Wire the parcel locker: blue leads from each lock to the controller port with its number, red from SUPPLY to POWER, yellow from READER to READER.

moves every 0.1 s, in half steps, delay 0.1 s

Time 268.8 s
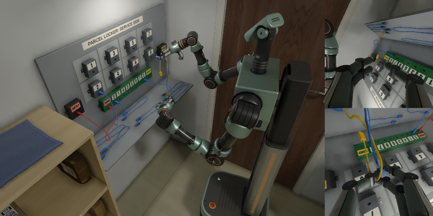C538 R485666600419556518458466416000t500495642i512518648m488495640e569703582 L488703527501522597409541492026t500522645i512478647m488479646e552729445

hold
hold
hold
hold
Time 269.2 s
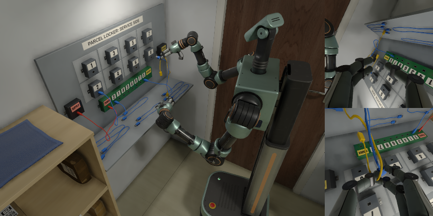C538 R485666600419556518458466416000t500495642i512518648m488495640e569703582 L488703527501522597409541492026t500522645i512478647m488479646e552729445

hold
hold
hold
hold
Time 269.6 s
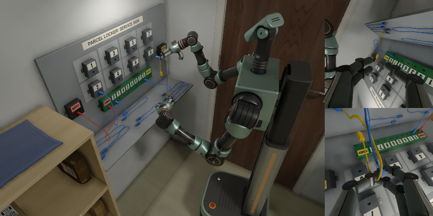C538 R485666600419556518458466416000t500495642i512518648m488495640e569703582 L488703527501522597409541492026t500522645i512478647m488479646e552729445

hold
hold
hold
hold
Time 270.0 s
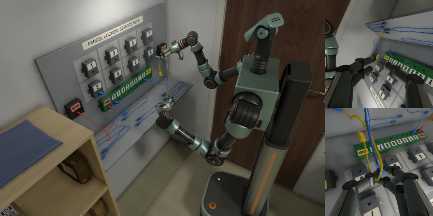C538 R485666600419556518458466416000t500495642i512518648m488495640e569703582 L488703527501522597409541492026t500522645i512478647m488479646e552729445

hold
hold
hold
hold
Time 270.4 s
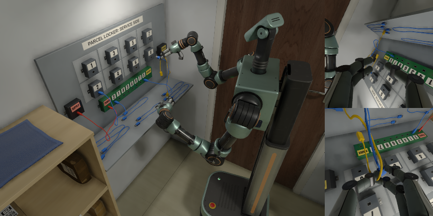C538 R485666600419556518458466416000t500495642i512518648m488495640e569703582 L488703527501522597409541492026t500522645i512478647m488479646e552729445

hold
hold
hold
hold
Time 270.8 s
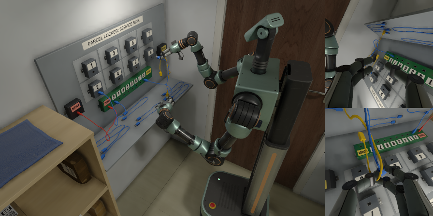C538 R485666600419556518458466416000t500495642i512518648m488495640e569703582 L488703527501522597409541492026t500522645i512478647m488479646e552729445

hold
hold
R493494508500496494500
R485492520500494487500
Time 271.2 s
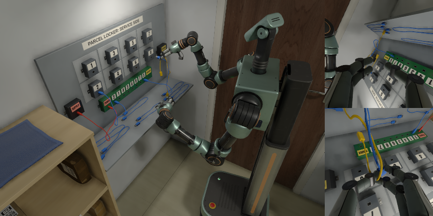C538 R485666600419556518458466416000t500495642i512518648m488495640e569703582 L488703527501522597409541492026t500522645i512478647m488479646e552729445

R478496535500492481500
R476502543500490479500
R481514544500492481500
R490526539500494487500t500522486i500468485m500493496
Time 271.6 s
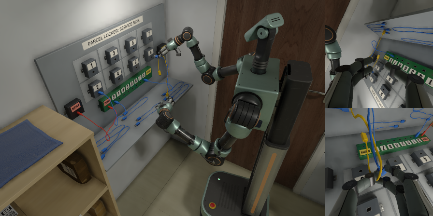C538 R481666606425565513459471414000t500495642i512518648m488495640e565695585 L488703527501522597409541492026t500522645i512478647m488479646e552729445

R498538531t500517490i500472488m500497498
R503542528t500511494i500477491m500501501
R506546527t500509496i500479492m500502502
R508546526500502500500
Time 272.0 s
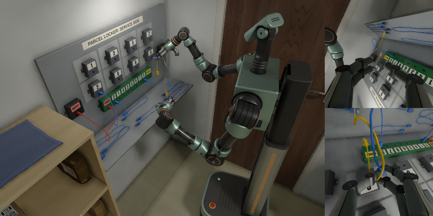C538 R480674613429570511460473413000t500495642i512519649m488496640e567695589 L488703527501522597409541492026t500522645i512478647m488479646e552729445

R509546524500504500500
R510546522500504500500
R510546520500504500500
R513544519502506501500
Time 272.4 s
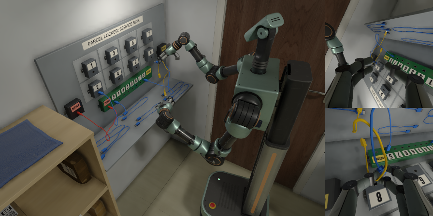C538 R481684619429570512458473413000t500494643i512519649m488498642e574699591 L488703527501522597409541492026t500522645i512478647m488479646e552729445

R515546520502508501500
R515546520500508500500
R514546521500506500500
R512546521500506500500
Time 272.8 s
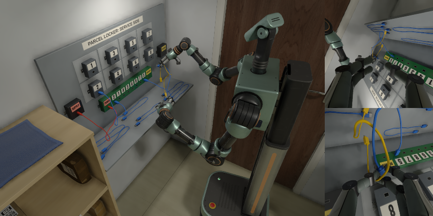C538 R483694623430569516454473415000t500494643i512519649m488498642e581704592 L488703527501522597409541492026t500522645i512478647m488479646e552729445

R512546521500506500500
R513546519500506500500
R513546519500506500500
R513546519500506500500
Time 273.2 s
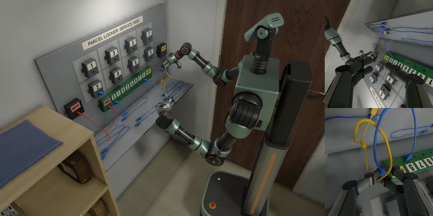C538 R486704628431570519450473417000t500494643i512519649m488498642e588707592 L488703527501522597409541492026t500522645i512478647m488479646e552729445

R513546517500506500500
R513548517500506500500
R513548517502506501500
R513548517502506501500
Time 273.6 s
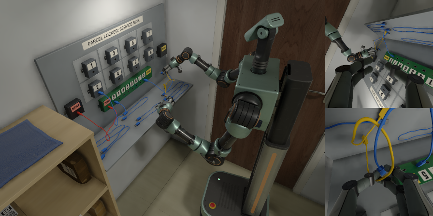C538 R488714632432570522447473420000t500494643i512519649m488498642e593710592 L488703527501522597409541492026t500522645i512478647m488479646e552729445

R513546517500506500500
R513546517500506500500
R513546517t500511495i500478492m500499500
R513548517500504500500
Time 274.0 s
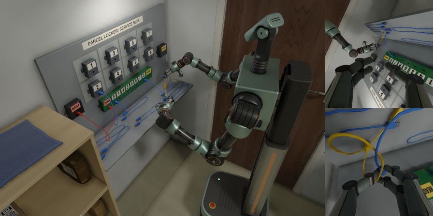C538 R491724636433570525444473422000t500494643i512518649m488498642e598712591 L488703527501522597409541492026t500522645i512478647m488479646e552729445

R510538514500506500500
R508528509
R503512503t500513494m500499499
hold
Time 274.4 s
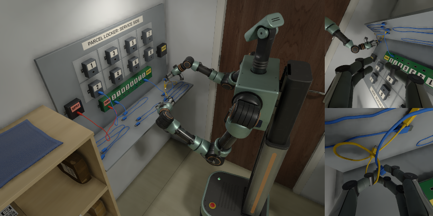C538 R493733640433570527441473424000t500494643i512518649m488498642e601714591 L488703527501522597409541492026t500522645i512478647m488479646e552729445

hold
hold
hold
hold
hold
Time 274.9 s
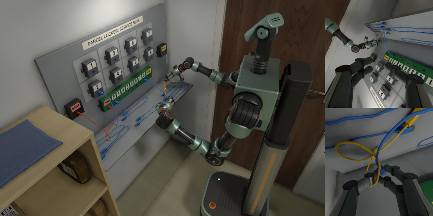C538 R493734640433570527441473424000t500494644i512518649m488498642e601714591 L488703527501522597409541492026t500522645i512478647m488479646e552729445

R501496496
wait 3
R503504503500504500500
R505510510500506500500
R507516517500510500500
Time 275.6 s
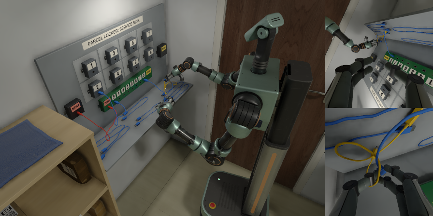C538 R493734641434570528440473425000t500494644i512518649m488498642e601714590 L488703527501522597409541492026t500522645i512478647m488479646e552729445

R510520520502512501500
R510522522502512501500
R512524523500512500500
R510522520500512500500
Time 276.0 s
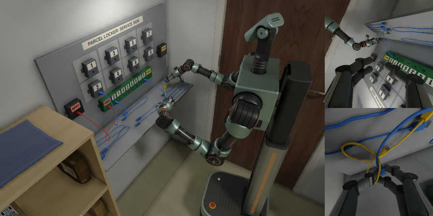C538 R495739645436570533434473429000t500494644i512518649m488498642e601714590 L488703527501522597409541492026t500522645i512478647m488479646e552729445

R510522516500510500500
R505522510500506500500
R504518506500504500500
R504518501
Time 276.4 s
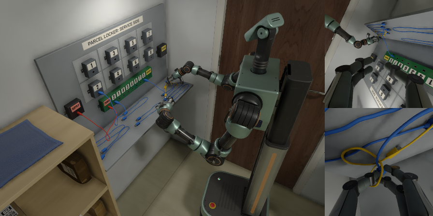C538 R496744649438570536430473434000t500494644i512518649m488498642e601715589 L488703527501522597409541492026t500522645i512478647m488479646e552729445

R502516501
R502518501
R502516501
R503512499
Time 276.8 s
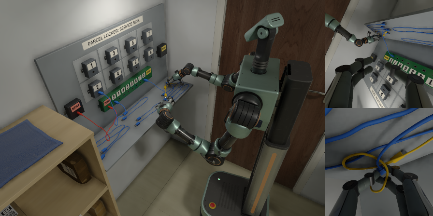C538 R496748649439570537430473434000t500494644i512518649m488498642e601715588 L488703527501522597409541492026t500522645i512478647m488479646e552729445

R503508499
R503504499
Rt500512494
Rt500505496i500483493m500504501
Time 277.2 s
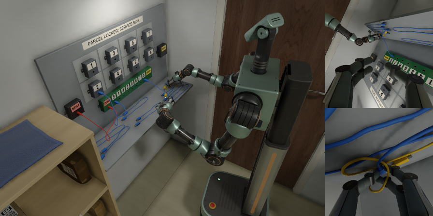C538 R496750650439570537430473434000t500494643i512518649m488498642e601716588 L488703527501522597409541492026t500522645i512478647m488479646e552729445

Rt500493500i500495496m500515503
Rt500485502i500502498m500522505
Rt500484502i500504498m500521504
Rt500486502i500506499m500513502
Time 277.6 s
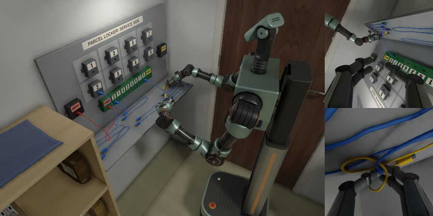C538 R496750650439570537430473434013t500485644i512517647m488512645e601716588 L488703527501522597409541492026t500522645i512478647m488479646e552729445

Rt500494501i500504500m500506501
Ri500501500
hold
hold
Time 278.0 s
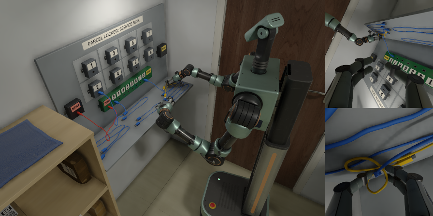C538 R496750649439570537430473434027t500477645i512522646m488521647e601716588 L488703527501522597409541492026t500522645i512478647m488479646e552729445

hold
hold
hold
hold
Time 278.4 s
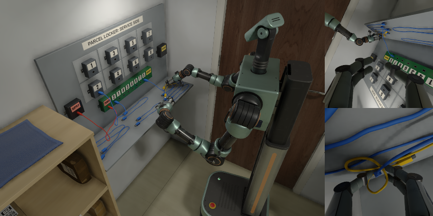C538 R496750649439570537430473434027t500477645i512521646m488521647e601716588 L488703527501522597409541492026t500522645i512478647m488479646e552729445

hold
R501490498t500494500i500505500m500505500
R501482498t500493500
R501472498i500504500
R501466496t500499500
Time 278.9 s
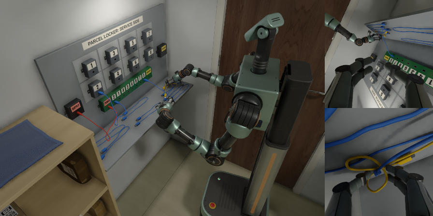C538 R496749649439570537430473434034t500473645i512524646m488524647e601716588 L488703527501522597409541492026t500522645i512478647m488479646e552729445

R504456495t500501500
R506448494t500504500i500497500m500497500
R509446490497504495500t500504499m500496499
R509452484493510489500t500516495i500487497m500487496
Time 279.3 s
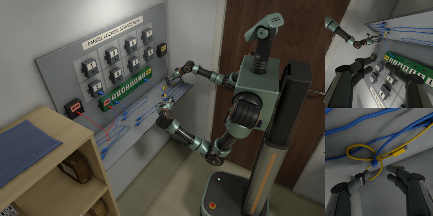C538 R497741649439570537430473434036t500472645i512526646m488526647e602714590 L488703527501522597409541492026t500522645i512478647m488479646e552729445

R508472482489516482500t500505499i500497499m500496499
R507492477485520476500t500514496i500489497m500489497
R508502475483522474500t500493503i500505502m500505502
R508504475483522474500
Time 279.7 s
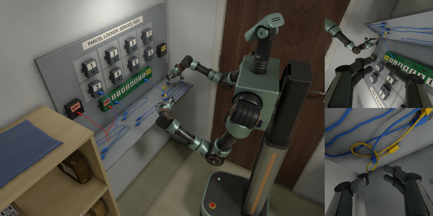C538 R499736646451579537421477443018t500483643i512518645m488517645e596713590 L488703527501522597409541492026t500522645i512478647m488479646e552729445

R507502477484522472500t500491503i500507502
R507502477482522471500m500504501
R508502475481522473500
R507502477483522474500
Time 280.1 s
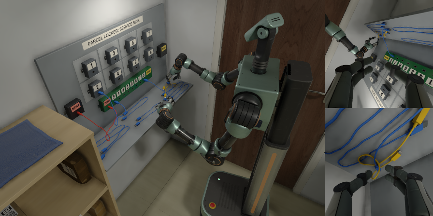C538 R501737641473591532410488459029t500477645i512522647m488522646e583710587 L488703527501522597409541492026t500522645i512478647m488479646e552729445

R506502481488518479500
R505500485490512484500
hold
R501498496499502497500
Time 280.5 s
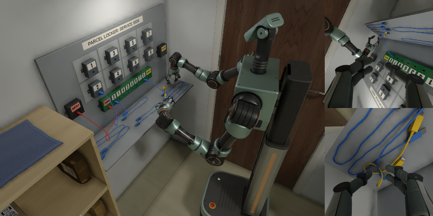C538 R502738637491596525404499471029t500476645i512523647m488523646e574705585 L488703527501522597409541492026t500522645i512478647m488479646e552729445

hold
hold
R503496499
hold
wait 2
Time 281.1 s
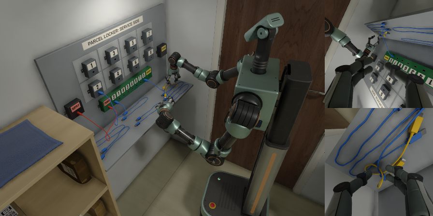C538 R502738637492597525404500472029t500476645i512523647m488523646e573704584 L488703527501522597409541492026t500522645i512478647m488479646e552729445

hold
R501510498t500504500i500496500m500496500
R501524498t500504499i500497499m500497499
R503532497t500503500i500497500m500497500
R503532497t500504499i500497499m500497499
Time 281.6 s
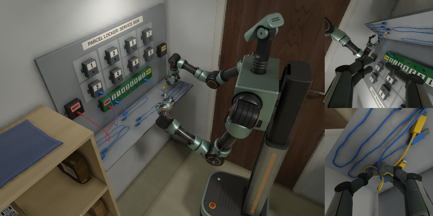C538 R502741637492597525404500472024t500479645i512520646m488520646e573705584 L488703527501522597409541492026t500522645i512478647m488479646e552729445

R503530499t500510497i500493498m500493498
R503528499t500502500i500499500m500499500
R503518499t500497501i500501501m500501501
hold
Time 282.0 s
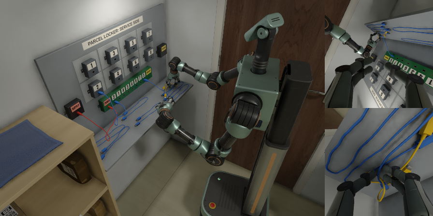C538 R503748637492597525404500472015t500485644i512516645m488516645e574707583 L488703527501522597409541492026t500522645i512478647m488479646e552729445

R501496498
Rt500504500i500497500m500497500
Ri500495500m500495500
hold
Rt500504500i500495500m500495500
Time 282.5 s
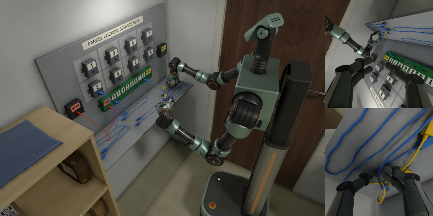C538 R502748637492597525404500472016t500483645i512517647m488517646e575707583 L488703527501522597409541492026t500522645i512478647m488479646e552729445

Rt500504500i500495500m500495500
Rt500504500i500495500m500495500
Rt500504500i500495500m500495500
Rt500504500i500495500m500495500
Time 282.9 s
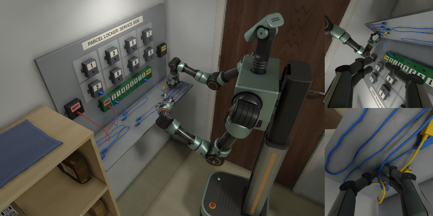C538 R502748637492597525404500472006t500488645i512511647m488511647e575707583 L488703527501522597409541492026t500522645i512478647m488479646e552729445

Rt500504500i500495500m500495500
Rt500504500i500495500m500495500
Rt500505500i500494500m500494500
Rt500506500i500494500m500493500
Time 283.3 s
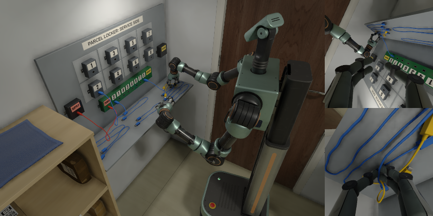C538 R502748637492597525404499472000t500490646i512507647m488507647e575707583 L488703527501522597409541492026t500522645i512478647m488479646e552729445

Rt500503499i500497499m500497499
Rt500510496i500492497m500491496
Rt500517492i500487494m500485493
Rt500521490i500484493m500483492
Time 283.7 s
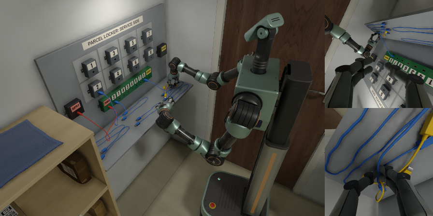C538 R502748637492597525404500472000t500491647i512504648m488506648e575707583 L488703527501522597409541492026t500522645i512478647m488479646e552729445

Ri500486493
R506496494500496500500
R512492489500492500500
R516490484500488500500
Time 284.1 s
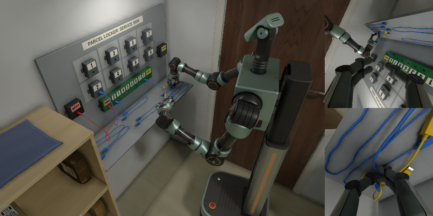C538 R503748637492597525404500471000t500494646i512501647m488505648e575707583 L488703527501522597409541492026t500522645i512478647m488479646e552729445

R518488483500484500500
R521488480500484500500
R522490478500484500500
R523492474501486498500
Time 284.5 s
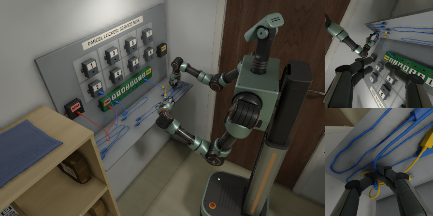C538 R506746633490597524408499462000t500494646i512501647m488505648e580711583 L488703527501522597409541492026t500522645i512478647m488479646e552729445

R524492472501486498500
R524492472500488500500
R523492474500490500500
R520494477498492499500
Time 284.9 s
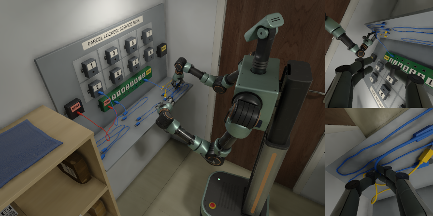C538 R510745628488596523412500453000t500495646i512501647m488505648e585714582 L488703527501522597409541492026t500522645i512478647m488479646e552729445

R514496483500492500500t500516491
R508496490500496500500
hold
hold
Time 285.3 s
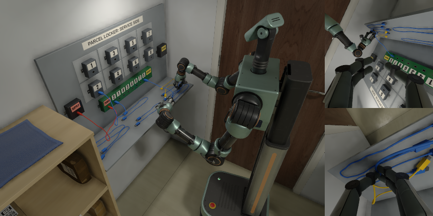C538 R513745625487597522414500448000t500495646i512501647m488505648e589716581 L488703527501522597409541492026t500522645i512478647m488479646e552729445

Rt500516491
hold
hold
hold
R501486498500496500500
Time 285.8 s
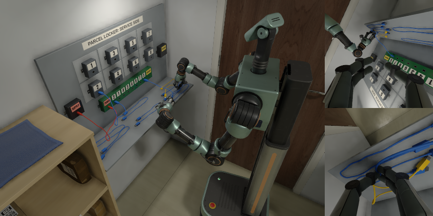C538 R513744625487597522414500449000t500495645i512501646m488505647e589716581 L488703527501522597409541492026t500522645i512478647m488479646e552729445

R499474496500492500500
R498462493500488500500
R497458491500484500500
R490460484500476500500
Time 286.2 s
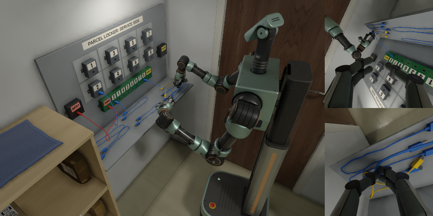C538 R513739624485597521417500443000t500495645i512501646m488505647e588715582 L488703527501522597409541492026t500522645i512478647m488479646e552729445

R482466479500468500500
R475476475500462500500
R475482475500462500500
R478488478500468500500
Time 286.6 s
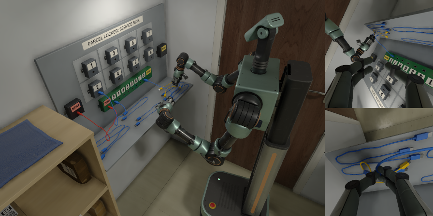C538 R508733620481597517433500426000t500495645i512501646m488505647e585714582 L488703527501522597409541492026t500522645i512478647m488479646e552729445

R484490484500476500500
R492494491
R499496496
hold
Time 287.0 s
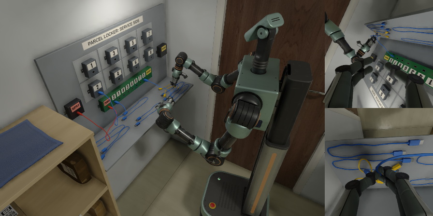C538 R505732617479597514444500417000t500495645i512501646m488504647e582713581 L488703527501522597409541492026t500522645i512478647m488479646e552729445

hold
hold
hold
hold
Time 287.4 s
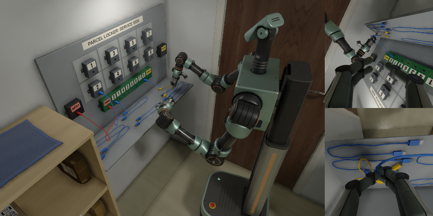C538 R505732617479597514444500417000t500495645i512501646m488504647e582713581 L488703527501522597409541492026t500522645i512478647m488479646e552729445

hold
R503498499
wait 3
R507494504501498503500
R511488510503498503500
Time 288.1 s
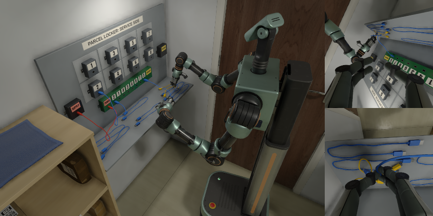C538 R505732618479597514444500417000t500495645i512501646m488504647e582713581 L488703527501522597409541492026t500522645i512478647m488479646e552729445

R518482516504500506500
R519478519504500508500
R514470515505496510500
R506460506507494511500
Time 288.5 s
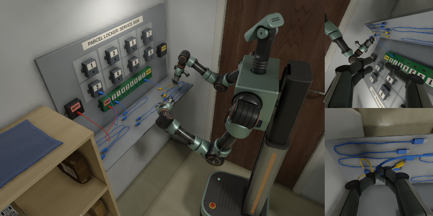C538 R509729621474595517444500417000t500495645i512501646m488504647e587713585 L488703527501522597409541492026t500522645i512478647m488479646e552729445

R497454497508492513500
R492454493508490513500
R490460491508490513500
R494470494505494510500
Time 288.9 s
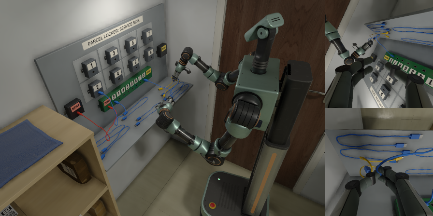C538 R507720621465591520450500414000t500495645i512501646m488504647e590712588 L488703527501522597409541492026t500522645i512478647m488479646e552729445

R497482495
hold
hold
hold
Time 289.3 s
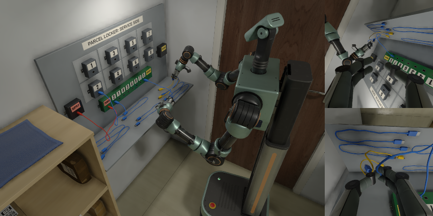C538 R506717621462590521451499413000t500495645i512501646m488504647e590711589 L488703527501522597409541492026t500522645i512478647m488479646e552729445

hold
hold
hold
R504500501510500501500
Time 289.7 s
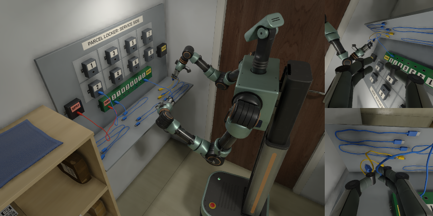C538 R506717621462590521451499413000t500495645i512501646m488504647e590711589 L488703527501522597409541492026t500522645i512478647m488479646e552729445

R505502504518500502500
R505504504529500501500
R504502506533500502500
R506504506537500502500
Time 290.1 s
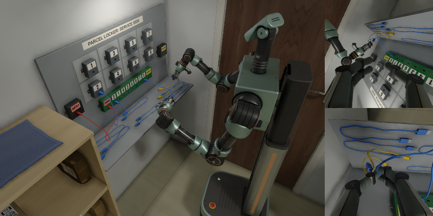C538 R507718622461586534451512413000t500495645i512501646m488504647e591714585 L488703527501522597409541492026t500522645i512478647m488479646e552729445

R508504509537500502500
R506506508537500502500
R506506508537500504500
R506506508535500503500
